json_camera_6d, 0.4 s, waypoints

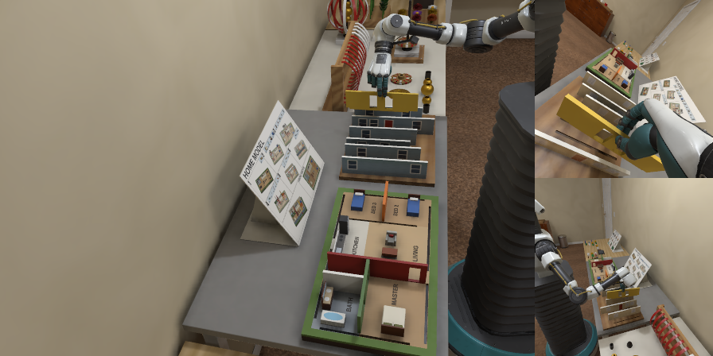R 418 -309 1711, 8 83 54, -35 54 -77, 3, tips 16 38 124, 23 55 125, 7 55 125, -10 40 61, -21 39 55. Base. Camera 1078, -12 -77 -62
{"arm": {"position": [0.418, -0.309, 1.711], "rotation": [0.933, 0.127, -0.338, -0.351, 0.536, -0.768], "gripper": 0.003, "thumb": [0.016, 0.038, 0.124], "index": [0.023, 0.055, 0.125], "middle": [0.007, 0.055, 0.125], "ring": [-0.010, 0.040, 0.061], "little": [-0.021, 0.039, 0.055]}, "base": [0.000, 0.000, 0.000]}

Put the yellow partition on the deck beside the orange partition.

{"arm": {"position": [0.389, -0.268, 1.662], "rotation": [0.919, 0.160, -0.361, -0.388, 0.533, -0.752], "gripper": 0.000, "thumb": [0.018, 0.058, 0.115], "index": [0.021, 0.045, 0.121], "middle": [0.006, 0.047, 0.120], "ring": [-0.010, 0.040, 0.060], "little": [-0.020, 0.039, 0.055]}, "base": [0.000, 0.000, 0.000]}
